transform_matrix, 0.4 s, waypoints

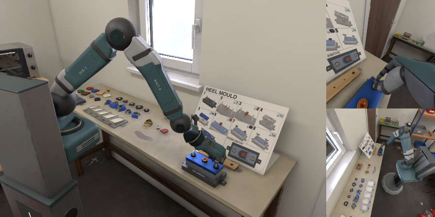R 300 -533 100, 40 -5 -91, -13 -99 0, 5, tips 15 32 124, 16 61 126, 7 44 67. Base. Camera -451 -688 682, 80 42 -43, 46 -89 -2
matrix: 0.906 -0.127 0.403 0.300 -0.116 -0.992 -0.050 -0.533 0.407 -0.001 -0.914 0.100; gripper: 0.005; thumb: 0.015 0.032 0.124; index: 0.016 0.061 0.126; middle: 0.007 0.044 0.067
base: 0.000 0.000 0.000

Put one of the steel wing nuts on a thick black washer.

matrix: 0.906 -0.127 0.404 0.300 -0.116 -0.992 -0.051 -0.534 0.407 -0.001 -0.913 0.098; gripper: 0.000; thumb: 0.016 0.037 0.123; index: 0.016 0.055 0.124
